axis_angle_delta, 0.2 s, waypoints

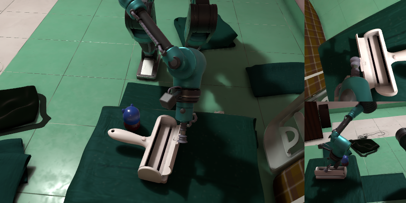R 689 54 318, 60 0 -80, -17 -98 -13, 40. Camera 1098 19 844, -71 -6 -70, -10 100 1

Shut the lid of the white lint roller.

position: -0.6 -2.9 -0.6; rotation: 0.84 -0.51 -0.18 0.5
